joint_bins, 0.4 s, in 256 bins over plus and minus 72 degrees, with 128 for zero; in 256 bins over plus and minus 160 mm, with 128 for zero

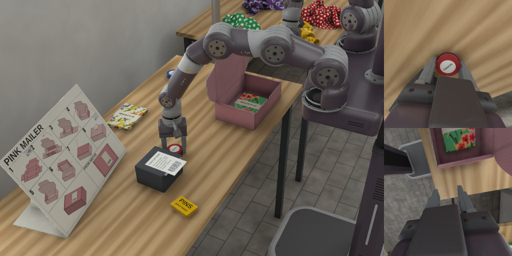R joints 24 14 42 107 33 26 -143, 342 -255 147, 1 26 -97, 100 -4 0, 45. L joints 14 69 9 71 -1 32 -71, 530 311 22, 0 1 -100, -84 -54 0, 56. Torso joints 776. Base. Camera -195 1378 1076, 42 -68 -60, -87 -49 -5

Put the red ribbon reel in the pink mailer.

128 128 128 128 128 128 128 123 121 99 136 157 129 119 145 147 128 128 128 128
